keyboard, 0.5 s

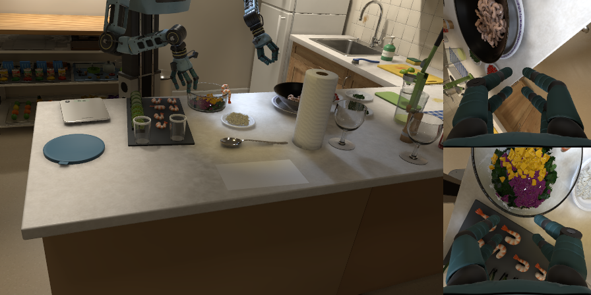R -100 555 1548, 21 97 10, 72 -8 -69, 53, tips 19 -35 131, 19 35 131, -19 35 131, -19 -35 131. L 292 497 1872, 52 81 -27, -70 58 40, 15, tips 19 16 131, 19 -15 131, -19 -16 131, -19 15 131. Base. Camera 1570, 4 47 88, 100 -9 0

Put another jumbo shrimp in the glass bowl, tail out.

R> a14 f25 s14 i3 e3 L> a1 s1
